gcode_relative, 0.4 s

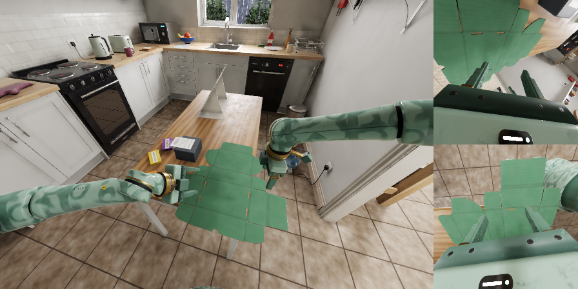R 490 -151 139, 0 0 -100, -100 1 0, 80. L 444 117 136, 56 -50 -66, 76 0 64, 70. Base. Camera 157 9 596, 73 7 -68, 10 -100 0

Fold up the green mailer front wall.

M100 (base) 11.9 82.9 -7.1
